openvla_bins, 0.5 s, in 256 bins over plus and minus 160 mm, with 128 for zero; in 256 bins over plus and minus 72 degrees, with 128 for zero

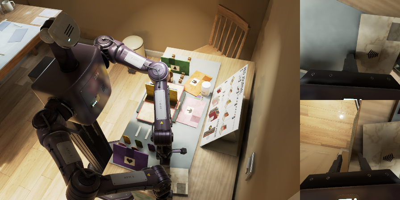R 65 472 1094, 10 61 79, 12 -79 60, 46. L 87 330 1202, 11 61 79, -11 79 -60, 0. Base. Camera 1185, -10 -61 -79

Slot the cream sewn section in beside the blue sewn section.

129 122 135 129 128 128 106 128 133 129 128 128 128 0 128 128 128
